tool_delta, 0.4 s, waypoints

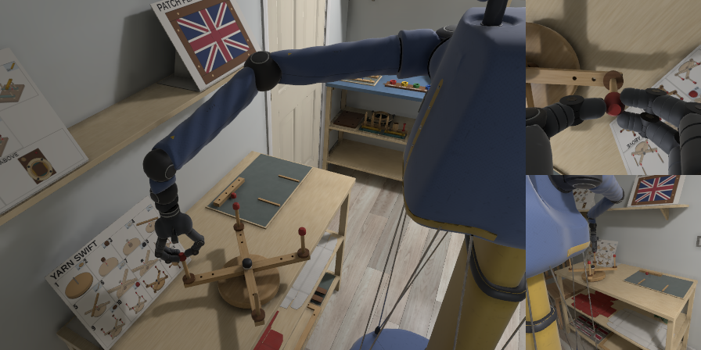R -299 924 870, 4 100 -2, -98 4 -19, 13, tips 0 -20 158, 15 17 160, -15 15 160. Base. Camera 1112, -2 58 82, 100 4 0

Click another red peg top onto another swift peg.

R501506519504499500487t500515492i500486492m500488494 B500500500
